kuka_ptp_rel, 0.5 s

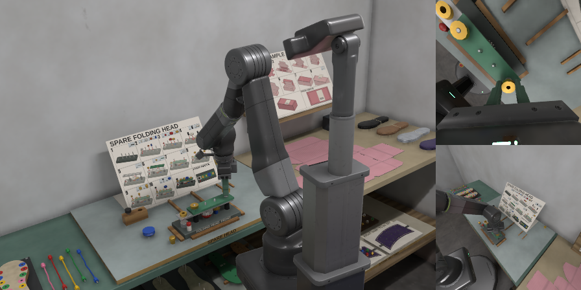R joints -16 26 109 0 45 -50, 429 40 919, 1 1 -100, 91 -41 0, 27. Torso joints 441. Base. Camera -876 551 1699, 86 -33 -39, -38 -92 -7

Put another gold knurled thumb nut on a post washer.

PTP_REL {A1 0.00, A2 0.09, A3 -0.14, A4 0.09, A5 0.10, A6 8.55}
GRIP(0.0)
